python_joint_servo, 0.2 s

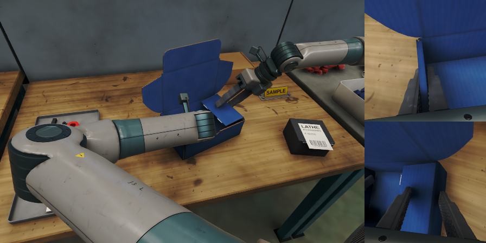R joints 81 51 -89 119 66 -58 -99, 626 -153 84, 41 38 -83, -4 -90 -43, 52. L joints 84 27 -108 116 30 -78 -78, 667 73 24, 70 -3 -71, -4 -100 0, 10. Torso joints 627. Base. Camera 180 366 612, 58 -43 -69, -55 -83 5
right.servo_j([1.414, 0.883, -1.545, 2.071, 1.152, -1.008, -1.723])
right.gripper.move(0.052)
left.servo_j([1.469, 0.463, -1.890, 2.018, 0.525, -1.366, -1.369])
left.gripper.move(0.010)
torso.move(0.627)
base.move(0.000, 0.000, 0.000)

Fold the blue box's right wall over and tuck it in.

right.servo_j([1.426, 0.735, -1.635, 2.097, 0.834, -1.254, -1.546])
left.servo_j([1.449, 0.461, -1.905, 2.020, 0.454, -1.371, -1.346])
left.gripper.move(0.009)
